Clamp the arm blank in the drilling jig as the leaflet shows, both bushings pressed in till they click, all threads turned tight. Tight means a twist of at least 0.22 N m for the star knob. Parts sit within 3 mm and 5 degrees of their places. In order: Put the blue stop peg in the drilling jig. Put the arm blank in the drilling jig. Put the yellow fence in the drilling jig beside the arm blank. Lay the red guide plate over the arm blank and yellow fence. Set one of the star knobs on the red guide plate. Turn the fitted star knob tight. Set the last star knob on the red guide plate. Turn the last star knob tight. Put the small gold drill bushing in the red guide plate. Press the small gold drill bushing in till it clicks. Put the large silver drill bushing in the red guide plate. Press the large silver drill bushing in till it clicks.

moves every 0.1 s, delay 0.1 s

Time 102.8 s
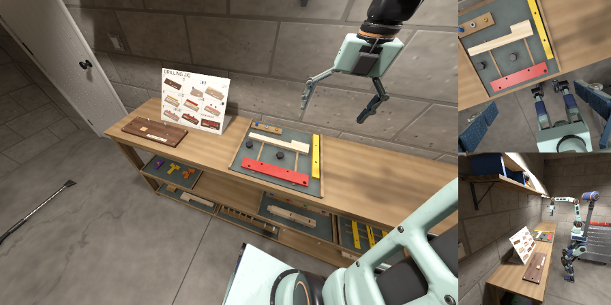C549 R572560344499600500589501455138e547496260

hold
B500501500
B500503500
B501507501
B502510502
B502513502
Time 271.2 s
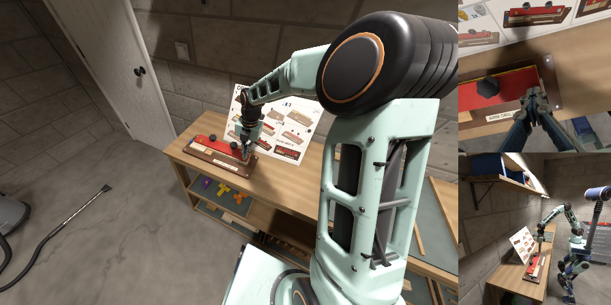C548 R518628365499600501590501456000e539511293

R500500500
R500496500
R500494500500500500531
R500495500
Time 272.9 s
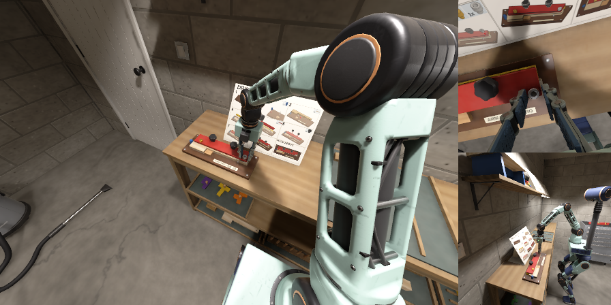C549 R518629364499600500590501456031e539511293

hold
hold
hold
hold
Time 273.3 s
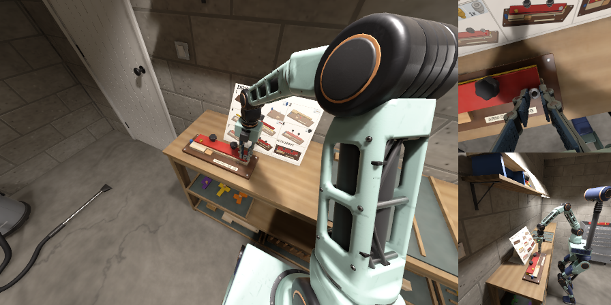C549 R517629364499600500590501456021e539511293

hold
R502498500
R502496500
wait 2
R500499499500500500500
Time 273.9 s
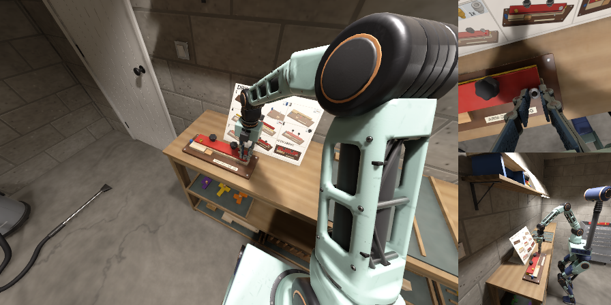C549 R518629364499600500590501456021e539511293

hold
hold
hold
R500500500
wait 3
R500500500500500500515
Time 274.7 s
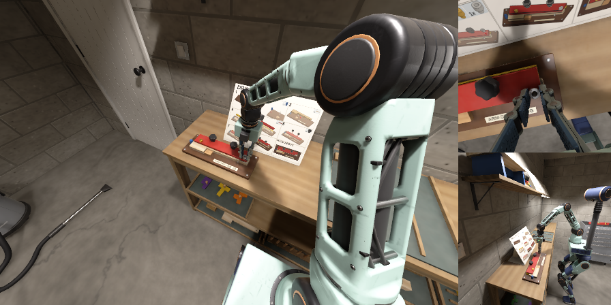C549 R517629364499600500590501456021e539512293

hold
hold
hold
hold
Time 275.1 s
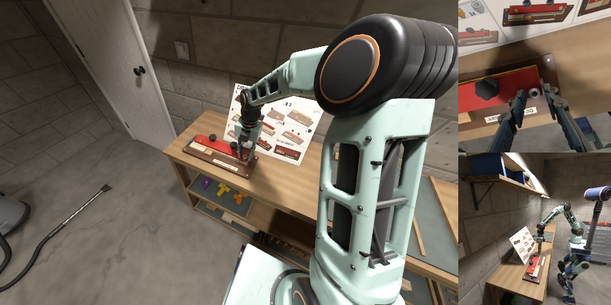C549 R517629364499600500590501456036e539512293

hold
R500483499
R499465499500500500521
R491453499
R481452499500500499540
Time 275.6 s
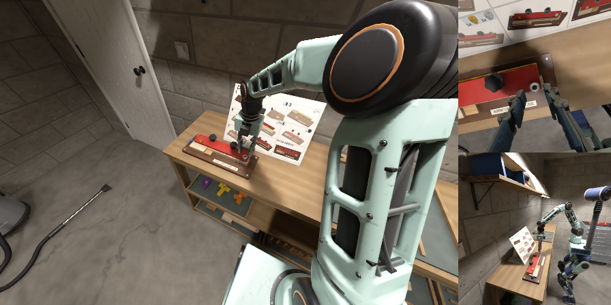C548 R517619364499600500590501456041e539509290

R473456498499500499534
R472464497499500500531
R479475499
R486483499
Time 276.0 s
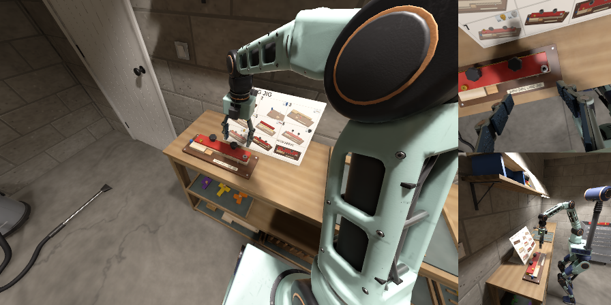C549 R506601363499600500590501456090e536506284

R493492500
R497498500
hold
hold
